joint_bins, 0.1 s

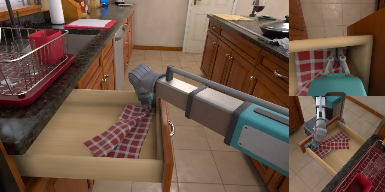R joints -46 102 108 -23 -82 47, 607 460 781, 38 -17 -91, -3 -98 17, 2. Torso joints 459. Camera -107 468 1244, 87 1 -50, 3 -100 3

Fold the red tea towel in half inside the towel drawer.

128 126 126 127 132 129 16 127
